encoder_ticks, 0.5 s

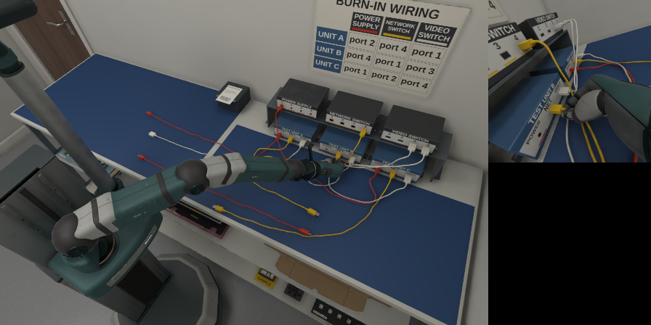R joints -54 76 47 -4 79, 542 714 886, -10 86 -50, 99 2 -16, 0, tips 13 41 125, 17 54 126, 6 44 65. Torso joints 632. Base. Camera 684 -36 1819, -38 49 -78, 86 51 -10
1438,2914,2587,2006,2942,0,13,41,125,17,54,126,6,44,65,632,0,0,2048

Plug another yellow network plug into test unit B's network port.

1438,2910,2595,2002,2942,1,15,32,124,15,63,125,6,45,70,632,0,0,2050
